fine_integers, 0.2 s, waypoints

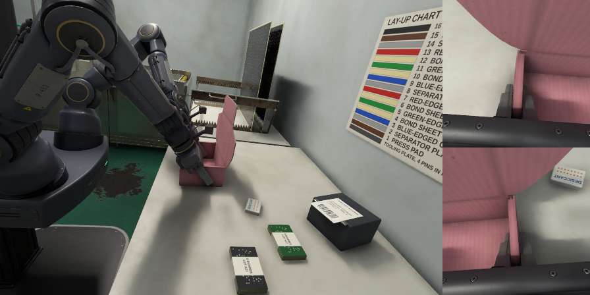R 529 -100 25, 60 3 -80, 5 -100 0, 9. L 522 100 25, 60 3 -80, 5 -100 0, 10. Base. Camera 446 -727 392, 16 91 -37, 98 -11 14
52904,-9989,2489,-29697,-685,-9831,936,52220,9982,2523,-29583,-751,-9966,984,0,0,0

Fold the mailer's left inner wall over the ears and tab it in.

53009,-9872,2416,-29562,-695,-10144,829,52300,9859,910,-29512,-861,-10222,837,-6,-12,1
